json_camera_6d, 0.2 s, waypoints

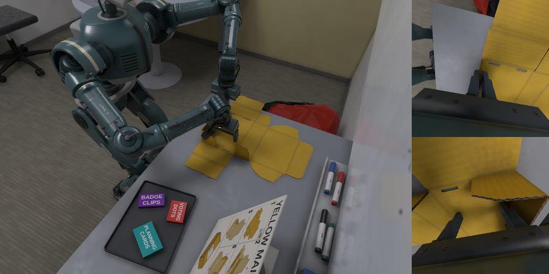R 74 -10 1070, 15 43 89, -88 -36 32, 84. L 76 -124 1148, -2 69 72, 87 36 -32, 7. Base. Camera 1531, 3 -69 -72
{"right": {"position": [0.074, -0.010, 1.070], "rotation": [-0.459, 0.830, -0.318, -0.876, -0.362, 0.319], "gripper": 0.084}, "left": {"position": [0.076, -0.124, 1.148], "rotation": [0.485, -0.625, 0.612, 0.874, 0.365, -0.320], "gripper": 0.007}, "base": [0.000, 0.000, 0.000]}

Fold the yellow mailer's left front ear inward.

{"right": {"position": [0.074, -0.001, 1.080], "rotation": [-0.460, 0.826, -0.326, -0.876, -0.361, 0.320], "gripper": 0.084}, "left": {"position": [0.077, -0.124, 1.147], "rotation": [0.488, -0.620, 0.614, 0.872, 0.366, -0.324], "gripper": 0.000}, "base": [0.000, 0.000, 0.001]}
